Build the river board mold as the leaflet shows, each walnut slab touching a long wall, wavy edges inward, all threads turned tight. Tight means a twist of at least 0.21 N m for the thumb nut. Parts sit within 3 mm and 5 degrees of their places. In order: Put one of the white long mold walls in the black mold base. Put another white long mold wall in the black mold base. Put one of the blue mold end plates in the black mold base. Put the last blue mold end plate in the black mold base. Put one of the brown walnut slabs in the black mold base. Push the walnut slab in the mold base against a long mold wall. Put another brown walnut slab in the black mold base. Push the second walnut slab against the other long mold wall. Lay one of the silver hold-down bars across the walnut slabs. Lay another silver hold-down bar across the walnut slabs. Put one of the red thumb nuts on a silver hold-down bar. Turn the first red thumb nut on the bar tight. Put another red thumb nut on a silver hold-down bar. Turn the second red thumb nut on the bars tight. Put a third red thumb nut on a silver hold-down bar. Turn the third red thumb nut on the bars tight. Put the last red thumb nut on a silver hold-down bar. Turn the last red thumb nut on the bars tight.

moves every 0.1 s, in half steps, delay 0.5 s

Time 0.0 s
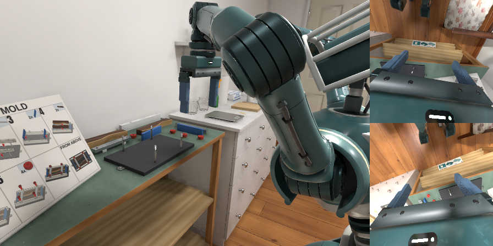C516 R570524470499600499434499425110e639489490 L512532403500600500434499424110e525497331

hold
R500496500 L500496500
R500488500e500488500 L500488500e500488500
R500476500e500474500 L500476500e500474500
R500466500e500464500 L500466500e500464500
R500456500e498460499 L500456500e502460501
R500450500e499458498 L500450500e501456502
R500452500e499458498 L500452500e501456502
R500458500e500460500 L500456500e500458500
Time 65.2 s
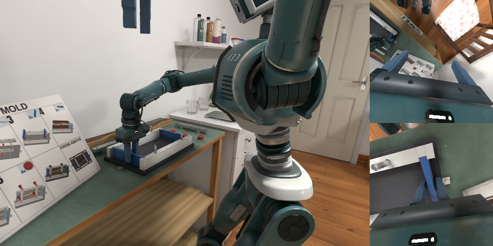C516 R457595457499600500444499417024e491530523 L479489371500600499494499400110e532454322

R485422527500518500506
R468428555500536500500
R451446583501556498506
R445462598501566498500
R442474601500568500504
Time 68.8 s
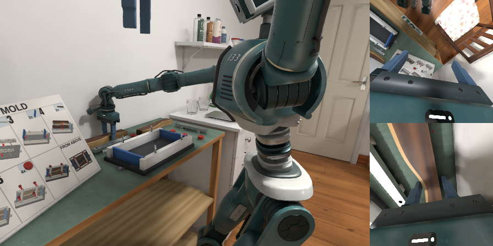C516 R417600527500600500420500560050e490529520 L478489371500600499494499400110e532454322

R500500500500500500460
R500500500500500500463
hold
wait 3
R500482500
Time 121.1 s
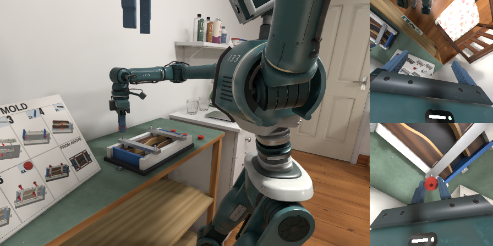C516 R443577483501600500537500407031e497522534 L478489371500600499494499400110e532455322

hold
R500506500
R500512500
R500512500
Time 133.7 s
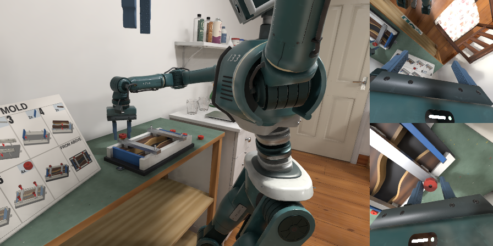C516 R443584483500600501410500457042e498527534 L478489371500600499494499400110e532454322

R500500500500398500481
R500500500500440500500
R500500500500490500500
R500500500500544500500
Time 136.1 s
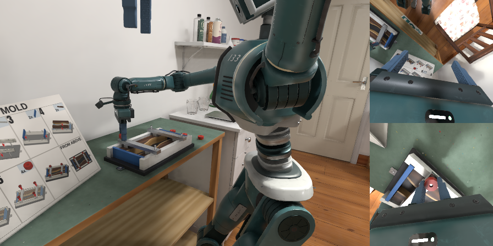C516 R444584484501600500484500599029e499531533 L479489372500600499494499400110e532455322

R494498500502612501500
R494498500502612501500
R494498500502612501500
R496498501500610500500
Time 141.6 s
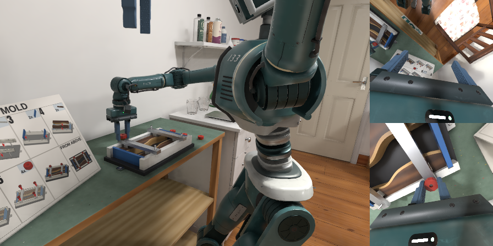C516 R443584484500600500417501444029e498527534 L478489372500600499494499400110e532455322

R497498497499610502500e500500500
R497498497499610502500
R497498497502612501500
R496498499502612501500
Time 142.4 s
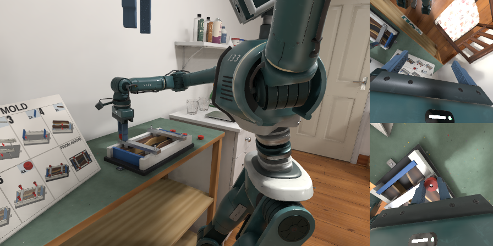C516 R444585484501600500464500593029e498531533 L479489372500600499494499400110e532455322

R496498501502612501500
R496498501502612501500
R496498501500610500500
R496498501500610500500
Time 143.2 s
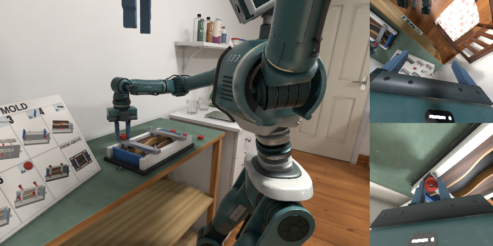C516 R443585483500600500597500525029e499536532 L479489371500600499494499400110e532455322

hold
hold
R498498499500496500513
R498498499500486500500
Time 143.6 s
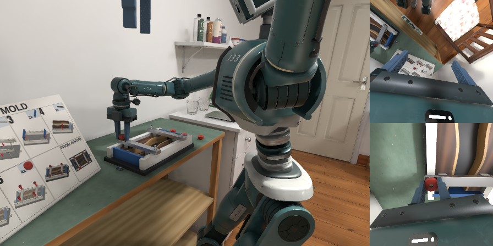C516 R443585483500600500591500459029e500539531 L478489371500600499494499400110e532455322

R500500500500450500500
R499500502500412500500
R499500502500394500500
R500502500500390500500
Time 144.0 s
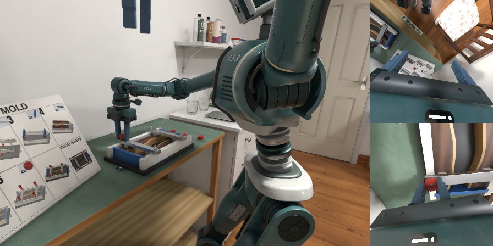C516 R443584483500600500589500455034e500539531 L479489371500600499494499400110e532455322

R502502501500388500500
R500500500500388500500
R500500500500388500500
R500500500500388500500
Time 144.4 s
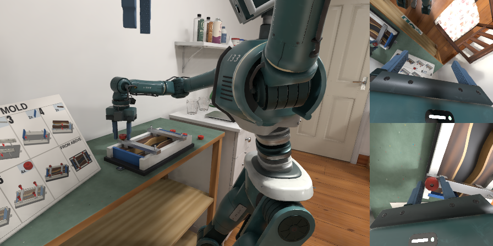C516 R443584483500600500599500511042e499537531 L479489371500600499494499400110e532455322

R500498500500388500500
R500500500500388500500
R500500500500388500500
R500500500500388500500
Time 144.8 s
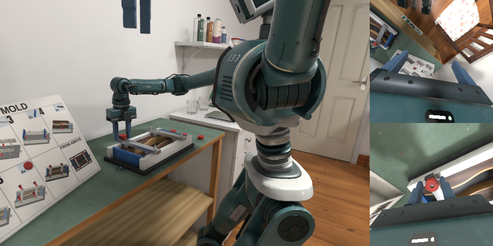C516 R443585483501600500566499575042e499535532 L479489371500600499494499400110e532455322

R500500500500388500500
R500500500500388500500
R500500500498388499500
R500500500498388499500
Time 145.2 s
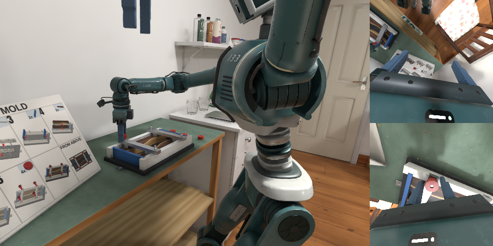C516 R443585483501600501476500597042e498531533 L478489371500600499494499400110e532455322

R499500502500388500500
R500500500500386500500
R500500500500388500500
R500500500500388500500
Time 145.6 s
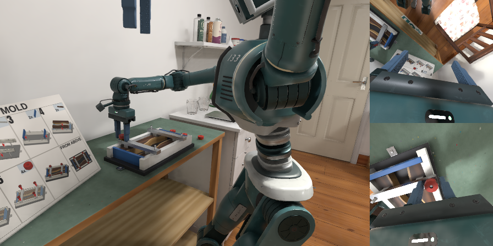C516 R443585483501600500411500545042e498529533 L478489371500600499494499400110e532455322

R500500500500388500500
R500500500500396500477
R500500500500438500500
R500500500500490500500
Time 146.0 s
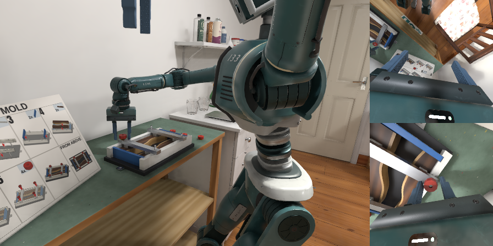C516 R443585483500600500407500462042e498527534 L478489371500600499494499400110e532455322

R499500498500544500500
R499500498500586500500
R499500498500606500500
R499500498500614500500
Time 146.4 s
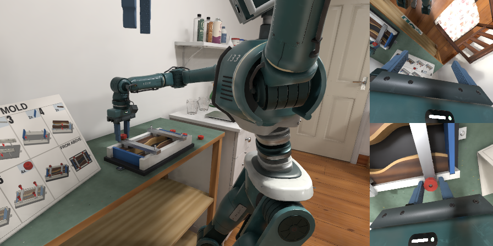C516 R443585484500600501453501412030e498526534 L479489371500600499494499400110e532455322

R498500499500458500500
hold
hold
hold
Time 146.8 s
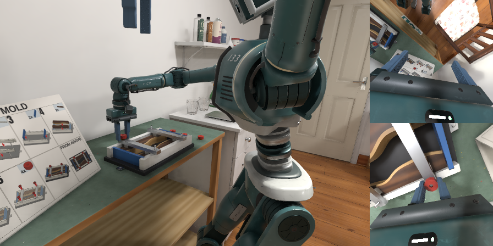C516 R443585484501600501421501438029e498527534 L479489372500600499494499400110e532455322

hold
R496500499500516500500
R496502499500534500500
R494502498500542500500
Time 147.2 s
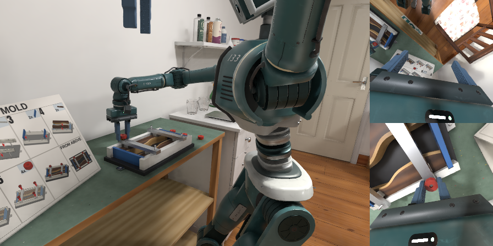C516 R443585484500600500426501433029e498527534 L479489371500600499494499400110e532455322

R494502498500542500500
R494502498500542500500
R494502498500538500500
R494502498500524500500
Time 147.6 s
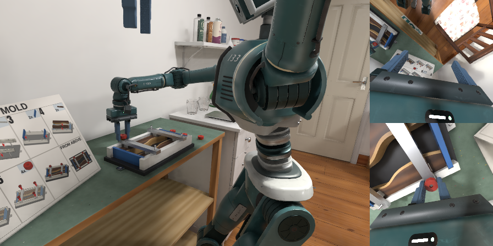C516 R443585484500600500421501438029e498527534 L479489371500600499494499400110e532455322

R494502498500510500500
hold
hold
R494502498500522500500
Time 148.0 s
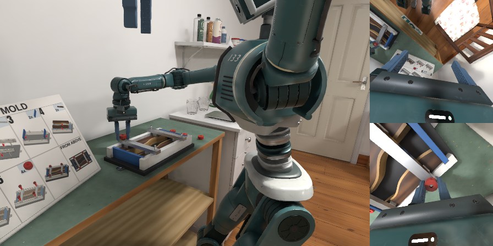C516 R443585484501600500406501465029e498528534 L479489372500600499494499400110e532455322

R494502498500540500500
R494502498500548500500
R494502498500546500500
R494502498500528500500
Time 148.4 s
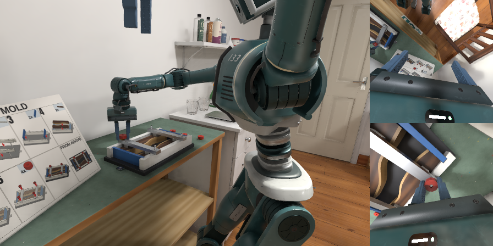C516 R443585484501600500404501471029e498528533 L479489372500600499494499400110e532455322

R494502498500512500500
hold
hold
R494502498500516500500
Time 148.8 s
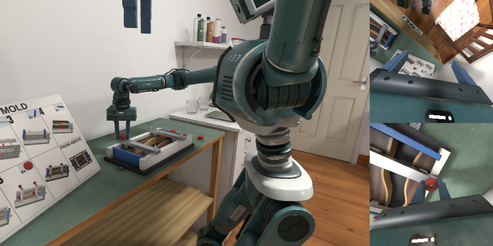C516 R443585484500600500400500498029e498529533 L479489372500600499494499400110e532455322

R494502498500532500500
R494502498500538500500
R494502498500536500500
R494502498500524500500
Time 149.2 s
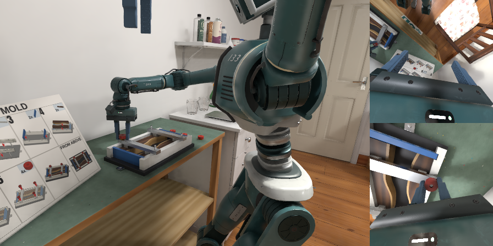C516 R443585484500600500400500506029e498529533 L479489372500600499494499400110e532455322

hold
hold
R494502498500518500500
R494502498500532500500
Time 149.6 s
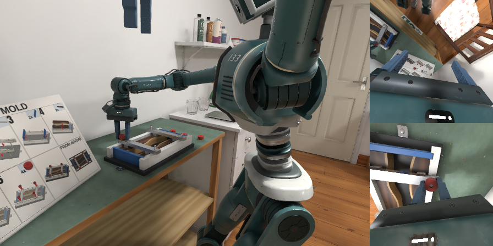C516 R443585484500600500404500528029e498529533 L479489372500600499494499400110e532455322

R494502498502538501500
R494502498502536501500
R494502498500522500500
hold
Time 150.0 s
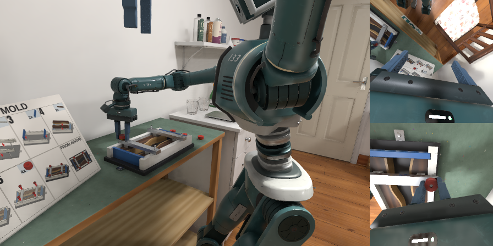C516 R443585484500600500407500536029e498530533 L479489372500600499494499400110e532455322

hold
R494502498500522500500
R494502498500542500500
R494502498500548500500
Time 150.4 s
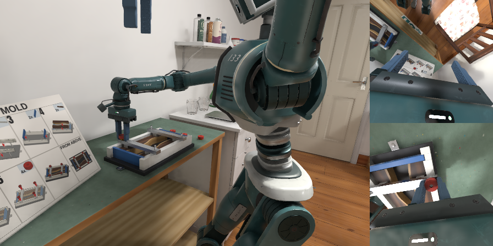C516 R443585484500600500416500555029e498530533 L479489372500600499494499400110e532455322

R494502498500544500500
R494502498500530500500
hold
hold
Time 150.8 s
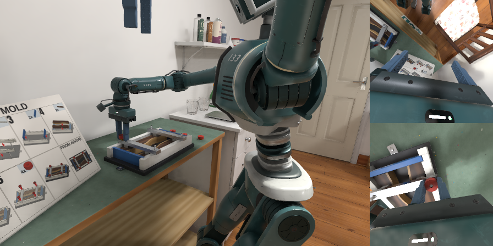C516 R443585484500600500426500567029e498531533 L479489372500600499494499400110e532455322

R494502498500522500500
R494502498500540500500
R494502498500548500500
R494502498500546500500
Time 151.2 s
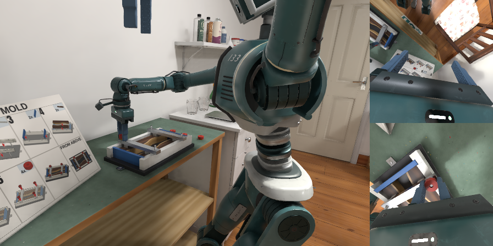C516 R443585484501600500442500581029e498531533 L479489372500600499494499400110e532455322

R494502498500530500500
hold
hold
R494502498500520500500
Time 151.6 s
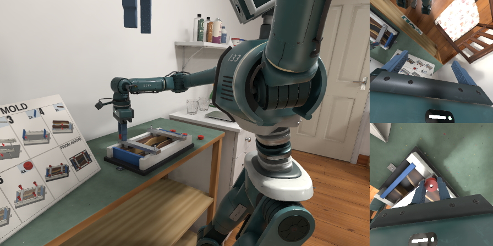C516 R443585484500600500461500592029e498532533 L479489372500600499494499400110e532455322

R494502498500536500500
R494502498500542500500
R494502498500540500500
R494502498500526500500
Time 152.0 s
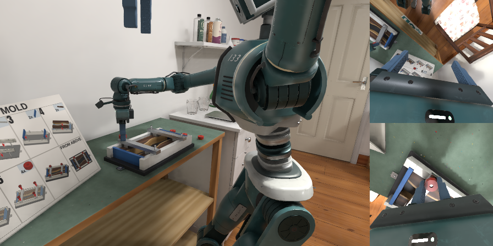C516 R443585484501600500473500596029e498532533 L479489372500600499494499400110e532455322

hold
hold
R494502498500524500500
R494502498500546500500
